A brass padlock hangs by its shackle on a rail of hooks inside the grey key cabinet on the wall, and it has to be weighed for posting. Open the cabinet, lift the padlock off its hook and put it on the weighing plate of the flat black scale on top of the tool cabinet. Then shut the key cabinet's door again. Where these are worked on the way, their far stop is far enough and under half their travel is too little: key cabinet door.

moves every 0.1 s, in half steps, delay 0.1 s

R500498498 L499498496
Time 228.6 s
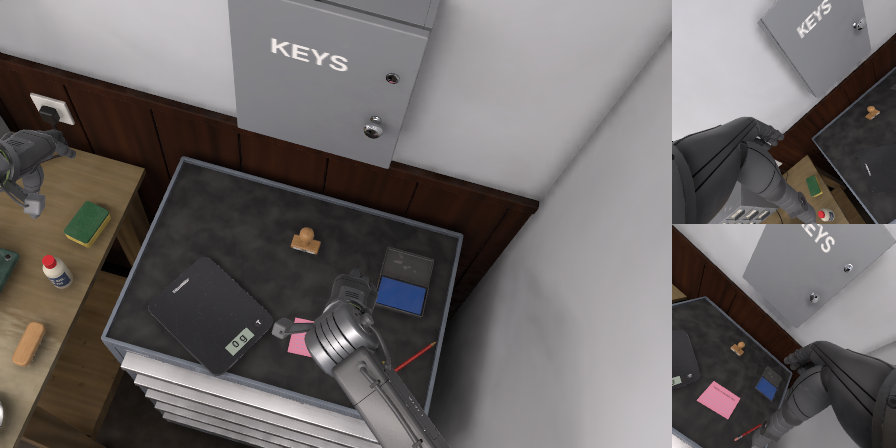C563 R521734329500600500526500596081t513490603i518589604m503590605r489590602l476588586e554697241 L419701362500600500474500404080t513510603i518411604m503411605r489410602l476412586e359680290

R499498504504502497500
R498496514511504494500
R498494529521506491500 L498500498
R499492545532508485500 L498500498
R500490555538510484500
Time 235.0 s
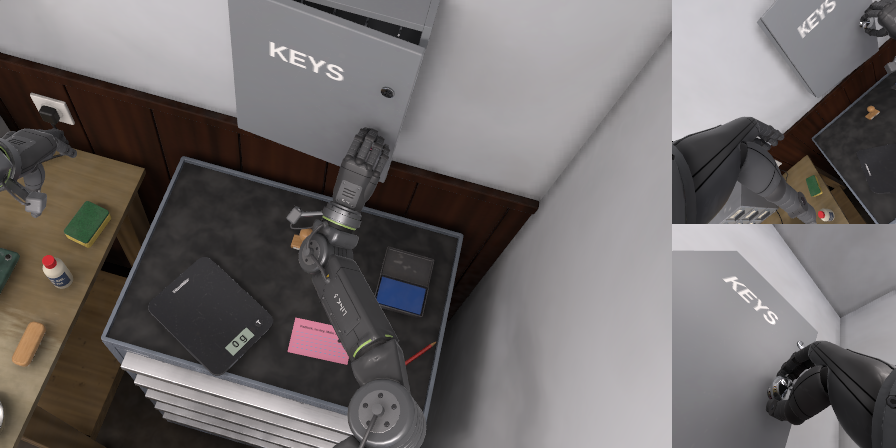C563 R529725397539510592505401509027t513519604i518558605m503559605r490554602l477555592e538726285 L419701363500600500474500404080t513510603i518411604m503411605r489410602l476412586e359680290

R444496421500514500500t501512498i500494499e527514480
R447496433500512498500t501513497e519522489
R458498450e512526496
R468496464502506500500t501510498i500496499e506522499
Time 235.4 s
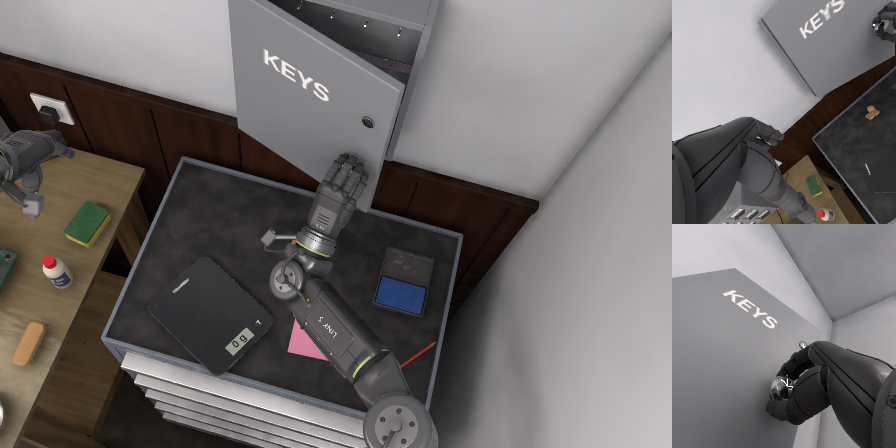C563 R521725386545511589505401510026t512519604i518558605m503558605r490554602l477555592e542728282 L418701362500600500474500404080t513510603i518411604m503411605r489410602l476412586e359680290

R480496477502504500500t500503500i500498500m500499500e502520502
Rt500499500i500501500m500501500r500501500l500501500e498508502
Rt500498500m500502500r500502500l500502500
Rt500498500i500502500m500503500r500503500l500503500
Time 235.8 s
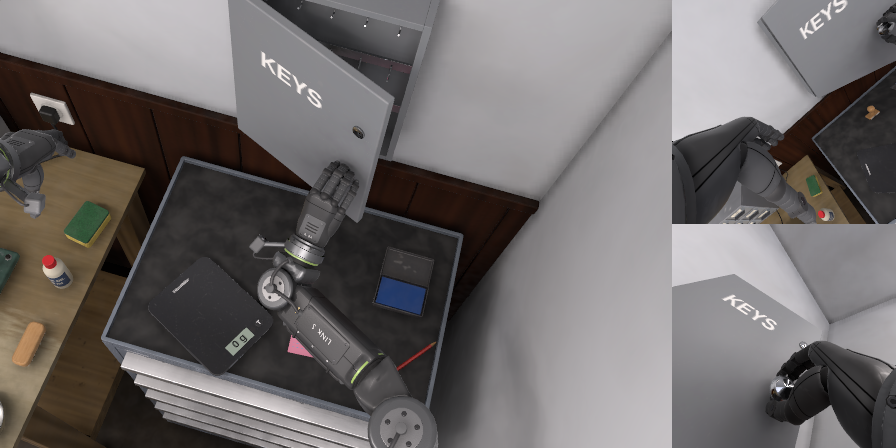C563 R519725383547510588505401509029t512517604i518559605m503558605r490555602l476556592e542730282 L418701362500600500474500404080t513510603i518411604m503411605r489410602l476412586e359680290

Rt500498500i500503500m500504500r500503500l500503500
Rt500495500i500506500m500506500r500507500l500507500
Ri500506500m500506500r500510500l500511500
Rt500497500
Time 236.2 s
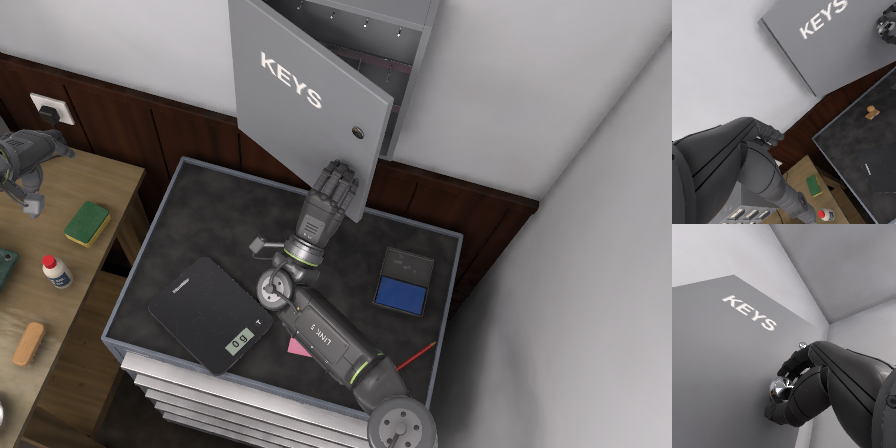C563 R519725383547510588505401509037t512514604i518563605m503563605r490560602l476561592e542730282 L418701362500600500474500404080t513510603i518411604m503411605r489410602l476412586e359680290

hold
R497498494t500499500i500502500m500502500r500503500l501503500
R485500480t500498500i500503500m500503500r500503500l500503500e504516499
R474498463500498502500l500502500e513544494
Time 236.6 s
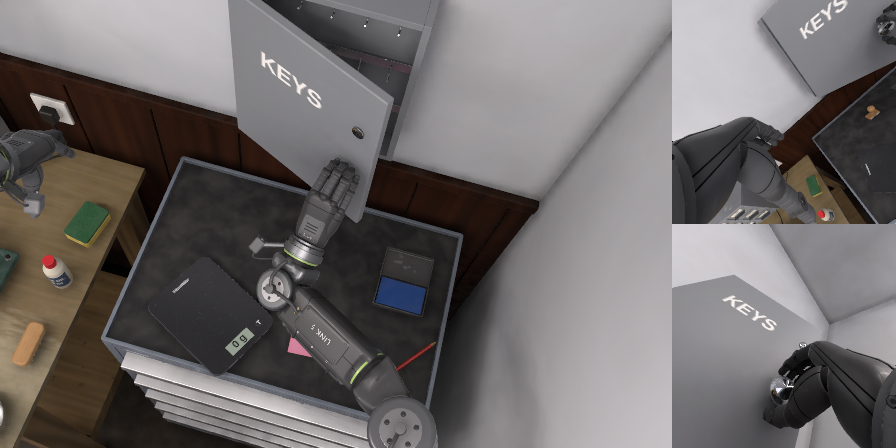C563 R518725383546510588505401509044t512511604i518567605m503567605r490568602l477570592e542730282 L418701362500600500474500404080t513510603i518411604m503411605r489410602l476412586e359680290

R484496446500494512500t500496500i500504500m500504500r500504500l500502500e533554475
R504492435497490523500l500502500e546556459
R530488433497484535500l500502500e556552441
R551486436496480541500t500498500i500502500m500502500r500502500l500502500e560548430
